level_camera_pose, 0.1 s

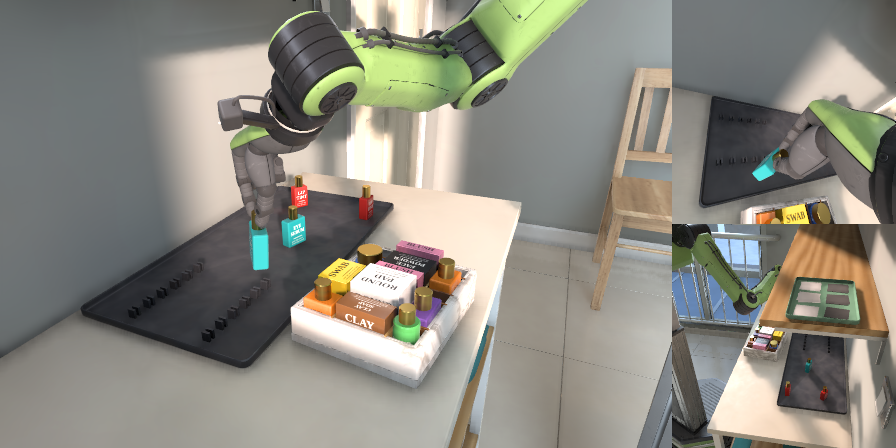R -99 232 550, -7 99 9, -52 -11 85, 3, tips 15 35 124, 15 61 125, 7 45 62, -10 43 56. Base. Camera 1189, -1 41 91, 100 1 0
R475558388493599509448489585003t500500500i500500500m500500500r500500500 B500500500

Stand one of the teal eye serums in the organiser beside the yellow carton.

R476558385493599508437489577000t501510496i502490497
